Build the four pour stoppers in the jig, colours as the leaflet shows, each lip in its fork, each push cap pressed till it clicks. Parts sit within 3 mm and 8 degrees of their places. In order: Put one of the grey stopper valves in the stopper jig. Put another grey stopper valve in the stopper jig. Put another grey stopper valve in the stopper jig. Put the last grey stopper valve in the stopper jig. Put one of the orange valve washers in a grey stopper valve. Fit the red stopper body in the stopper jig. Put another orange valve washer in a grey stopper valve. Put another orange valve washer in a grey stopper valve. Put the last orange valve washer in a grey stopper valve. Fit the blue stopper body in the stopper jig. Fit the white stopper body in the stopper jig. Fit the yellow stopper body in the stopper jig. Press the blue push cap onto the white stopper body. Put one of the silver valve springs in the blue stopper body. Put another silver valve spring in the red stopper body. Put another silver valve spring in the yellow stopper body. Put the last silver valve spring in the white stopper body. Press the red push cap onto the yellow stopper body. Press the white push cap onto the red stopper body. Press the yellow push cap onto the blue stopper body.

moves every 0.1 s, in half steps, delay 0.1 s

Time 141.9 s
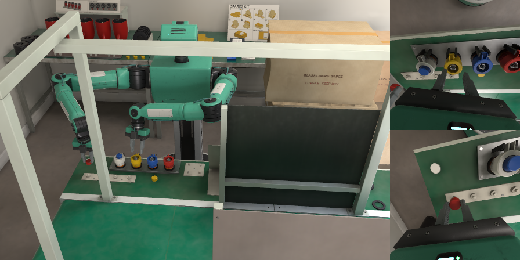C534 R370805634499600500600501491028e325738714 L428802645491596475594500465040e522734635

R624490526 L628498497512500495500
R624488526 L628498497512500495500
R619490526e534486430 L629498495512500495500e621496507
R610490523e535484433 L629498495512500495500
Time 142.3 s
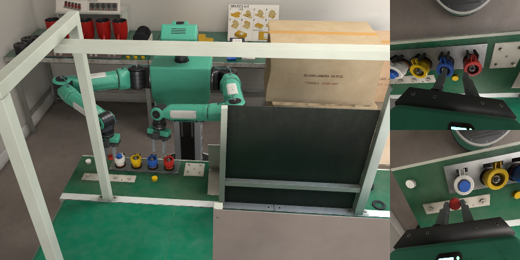C534 R397803640499600500600501491028e330737702 L456801644493598483594501465040e550734633

R595492520499500497500e540486437 L629498495512500495500
R579496517e534494448 L628498497512500495500
R557498512 L626494496510498494500
R536502510 L626496496510498494500
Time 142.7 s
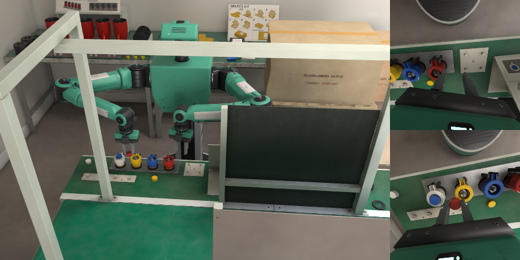C534 R418801644500600500600500491028e338733688 L484801643496600492594501465040e578733638

R520506506 L620498495510500494500
R508508502 L608498496509500496500
R501506503 L592498496e579500557
R499502502 L573498498
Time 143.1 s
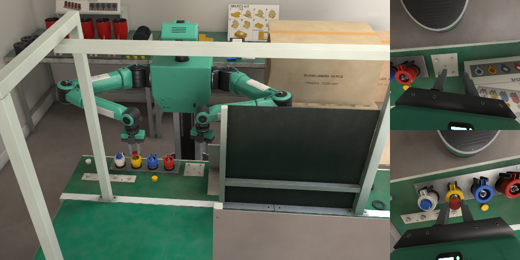C534 R424803645500600500600500491028e341734684 L510800641499600499594500465040e603735651

R499500502 L556496497501500498500
L534498500
R499500502 L516498499
hold
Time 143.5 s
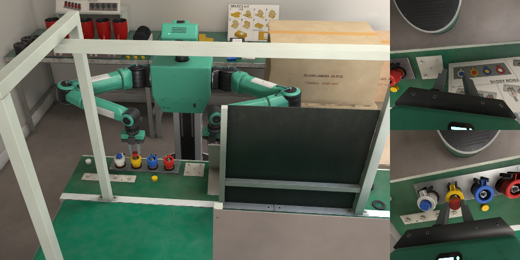C534 R424803645500600500600500491028e340734685 L523800641500600500594500465040e613735660

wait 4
L499500502
hold
hold
hold
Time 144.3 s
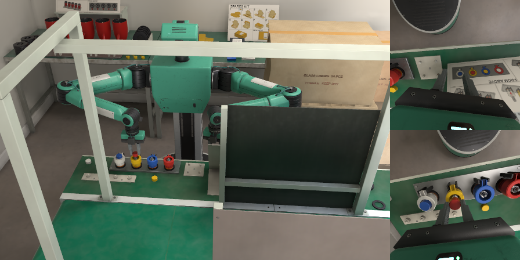C534 R423803645500600500600500491028e340734685 L523800640500600500594500465040e614735660

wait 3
R500506500
R500514500
R499518502
R499518502
R499516502
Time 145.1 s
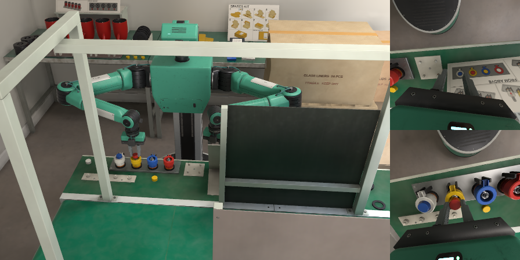C534 R423806645500600500600500491028e341736684 L523800640500600500594500465040e614735660

R500514500
R499514502
R499518502
hold
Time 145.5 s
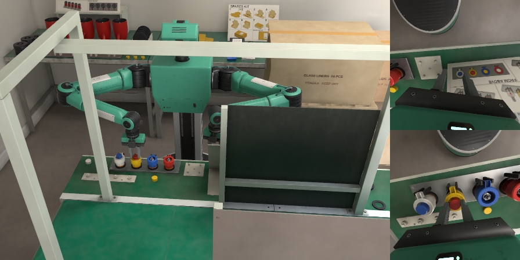C534 R423808645500600500600500491028e341737684 L523800641500600500594500465040e614735660

hold
R499508502
R499502502
R499500502
hold
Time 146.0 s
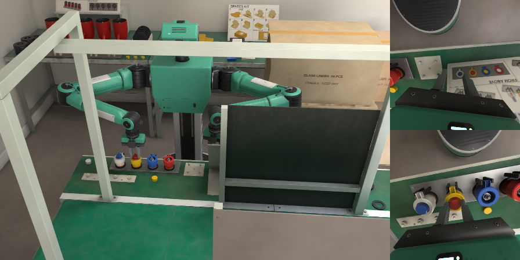C534 R423808645500600500600500491028e341737684 L523800640500600500594500465040e614735660

hold
hold
R499500502500500500512
hold
hold
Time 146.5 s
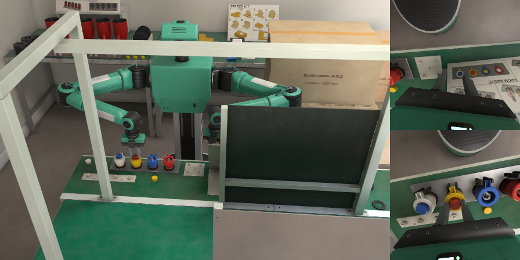C534 R423808645500600500600500491038e341737684 L523800640500600500594500465040e614735660

R501498503
R501496503
R501488503
R497480501
R482480504
